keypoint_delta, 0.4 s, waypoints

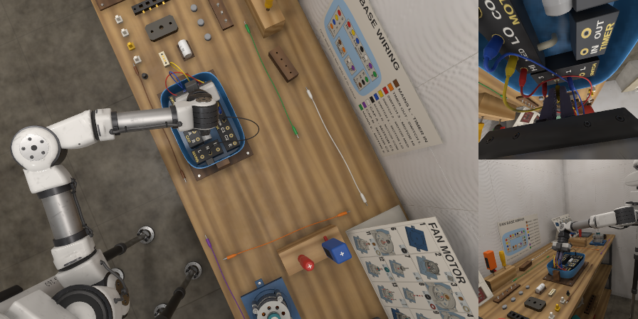R -134 991 302, -24 82 53, -91 1 -42, 8. Base. Camera 1943, 0 100 9, 100 0 0

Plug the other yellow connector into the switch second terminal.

R500507500493501496508501503 B500500500
